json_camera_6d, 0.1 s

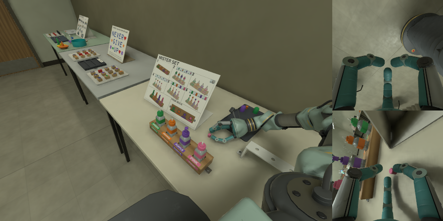R 232 108 716, -91 25 32, 40 73 55, 26, tips 0 -21 146, 18 11 146, -19 11 147. L -440 226 299, 0 77 64, 94 -22 27, 15, tips 0 16 132, 14 -8 132, -14 -8 132. Base. Camera 572, 0 -77 -64
{"right": {"position": [0.232, 0.108, 0.716], "rotation": [0.093, -0.634, 0.768, 0.399, 0.730, 0.554], "gripper": 0.026, "thumb": [0.000, -0.021, 0.146], "index": [0.018, 0.011, 0.146], "middle": [-0.019, 0.011, 0.147]}, "left": {"position": [-0.440, 0.226, 0.299], "rotation": [-0.350, -0.599, 0.721, 0.937, -0.219, 0.272], "gripper": 0.015, "thumb": [0.000, 0.016, 0.132], "index": [0.014, -0.008, 0.132], "middle": [-0.014, -0.008, 0.132]}, "base": [0.000, 0.000, 0.000]}

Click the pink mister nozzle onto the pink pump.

{"right": {"position": [0.254, 0.097, 0.702], "rotation": [0.084, -0.649, 0.756, 0.431, 0.708, 0.560], "gripper": 0.026, "thumb": [0.000, -0.021, 0.146], "index": [0.018, 0.011, 0.146], "middle": [-0.019, 0.011, 0.147]}, "left": {"position": [-0.440, 0.226, 0.299], "rotation": [-0.350, -0.599, 0.720, 0.937, -0.220, 0.272], "gripper": 0.016, "thumb": [0.000, 0.015, 0.132], "index": [0.014, -0.007, 0.133], "middle": [-0.014, -0.008, 0.133]}, "base": [0.000, 0.000, 0.000]}
